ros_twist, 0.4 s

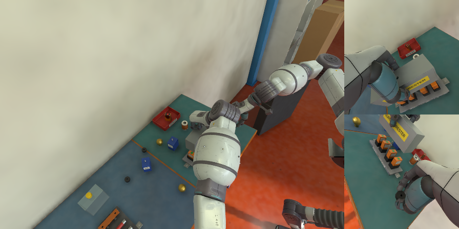R 594 -258 71, 0 0 -100, 94 34 0, 21, tips 21 36 153, 33 79 154, 8 77 154. L 730 -78 171, 0 0 -100, -97 24 0, 29, tips 23 -24 153, 22 -90 154, 9 -56 79. Base. Camera 555 453 923, 35 -57 -74, -90 -42 -10

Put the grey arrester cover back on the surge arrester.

right_twist: {linear: {x: 0.000, y: 0.000, z: 0.000}, angular: {x: 0.00, y: 0.00, z: 0.00}}
right_gripper: {position: 0.006}
right_thumb: {thumb_x: 0.000, thumb_y: 0.000, thumb_z: 0.000}
right_index: {index_x: 0.000, index_y: 0.000, index_z: 0.000}
right_middle: {middle_x: 0.000, middle_y: 0.000, middle_z: 0.000}
left_twist: {linear: {x: 0.004, y: 0.000, z: -0.099}, angular: {x: 0.00, y: 0.00, z: -0.09}}
left_gripper: {position: 0.014}
left_thumb: {thumb_x: 0.000, thumb_y: 0.000, thumb_z: 0.000}
left_index: {index_x: 0.000, index_y: 0.000, index_z: 0.000}
left_middle: {middle_x: 0.000, middle_y: 0.000, middle_z: 0.000}
cmd_vel: {linear: {x: 0.000, y: 0.000}, angular: {z: 0.000}}
